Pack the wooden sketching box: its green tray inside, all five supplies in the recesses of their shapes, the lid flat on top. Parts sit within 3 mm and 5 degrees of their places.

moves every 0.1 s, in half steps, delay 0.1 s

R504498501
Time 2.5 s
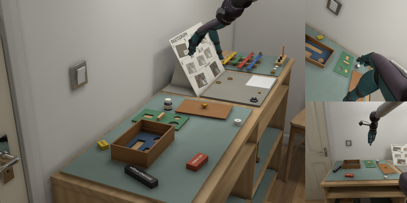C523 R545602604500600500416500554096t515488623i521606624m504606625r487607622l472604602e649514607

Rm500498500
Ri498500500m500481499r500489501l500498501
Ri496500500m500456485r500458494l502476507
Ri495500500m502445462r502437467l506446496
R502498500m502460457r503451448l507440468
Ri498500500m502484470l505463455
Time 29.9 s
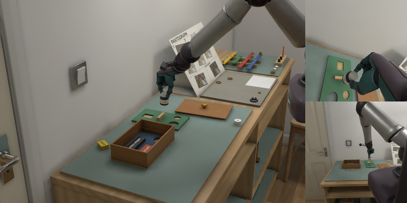C523 R509650631496599510440489580012t515528624i515565625m507545563r490542556l478541551e578541564

R482500375509538505500e525574358
R482502377509538505500e529572380
R482502377509538505500e528572398
R482502377509540505500e523568419
R484502387507536505500
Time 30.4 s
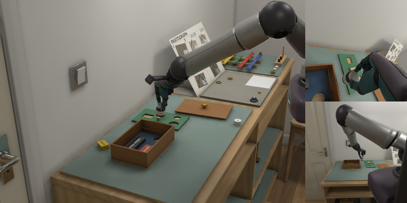C523 R505651603496598518467482593012t515528624i515565625m507545563r490542556l478541551e584557533

R487502407507530505500
R494500438505520503500
R499500470
hold
hold
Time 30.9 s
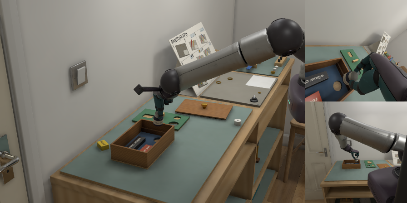C523 R502651587496597523484477596012t515528624i515565625m507545563r490542556l478541551e586567524

R502498502
hold
hold
R503496504
hold
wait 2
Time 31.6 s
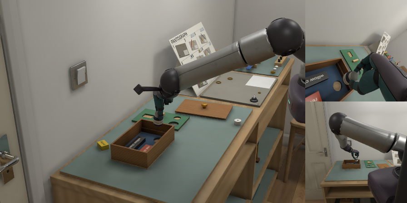C523 R502651587497597522484477596012t515528624i515565625m507545563r490542556l478541551e586567524

R502502502
R502518502
R504538501
R504558501
R504568501
R502562502
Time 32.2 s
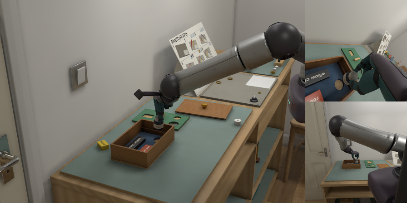C523 R502657588497597523484477596012t515528624i515565625m507545563r490542556l478541551e585570523

R502546502
R502530502
R504520501t500508498i502490497m500500499r500501499l500501500
R504510499498500498500
R502504500494500499500
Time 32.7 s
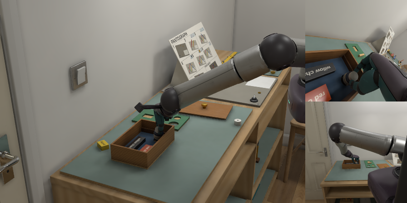C523 R503667588497597523484477596012t515528624i515565625m507545563r490542556l478541551e583577523

R501502506484500499500
R500504514475500496500
R499506520469500495500
R499508520469500495500
R500504514477500498500
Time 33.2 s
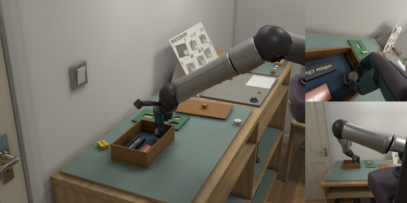C523 R502669589499599510484490598012t515528624i516564625m507545562r490543556l478542551e579571529

Rt501509498i501492498
hold
R502498502498500500500
R502498502
Rt501507498i500494498
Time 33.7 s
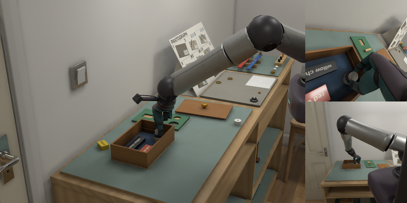C523 R502670590500600500484500599012t515528624i516565625m507545562r490543556l478542551e576567535

Rt500502500i500498500
R502500502t500499500i500501500
R502498502t500497500i501502500
R502494502
R502478502i500501500
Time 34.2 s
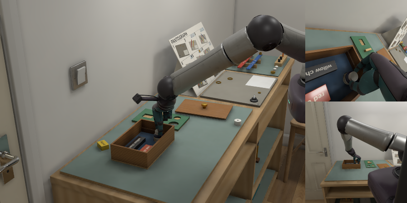C523 R502670590500600500484500599015t515526624i516566625m507545562r490543556l478542551e576566535

R502460502500502500500t500496500i500503500m500500502r500499501l500499501
R503442506500510500500i499504500m500499506r500499502l500500503
R504434512500518500500t500495500i499506500m499499508r500498506l500499504
R504442526500524500500i499505500m499499507r500499504l501497504
R505458542500526500500t501495500i500506500m500500505r500498504l501498505
